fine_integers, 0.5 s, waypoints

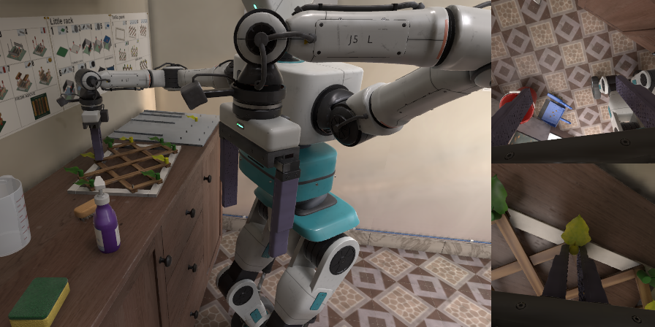R 472 -469 42, 0 0 -100, -28 -96 0, 13. L 364 346 238, 0 0 -100, 0 -100 0, 128. Base. Camera 596 707 529, -47 -78 -42, -86 50 4
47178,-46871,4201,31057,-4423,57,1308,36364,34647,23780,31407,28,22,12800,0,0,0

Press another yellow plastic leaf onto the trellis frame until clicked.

47166,-46840,2927,31064,-4412,15,9,36407,34619,23757,31413,27,10,12800,-3,0,2
